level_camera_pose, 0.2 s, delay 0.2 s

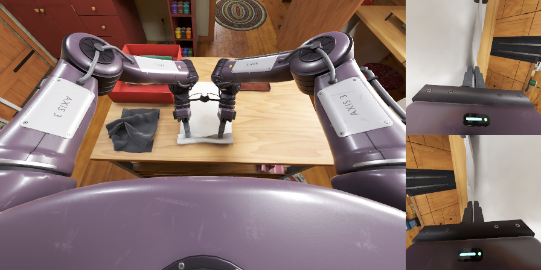R 78 569 298, -14 72 -68, 0 69 73, 3. L -65 570 300, 14 72 -68, 0 -69 -72, 4. Base. Head 0 63. Camera 602, 0 89 46, 100 0 0
R520642325486572432500569573003 L484642325514572432500431428004 B500500500 E500500

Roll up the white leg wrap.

R520644327486568428500573569004 L484644327514568428500427431004
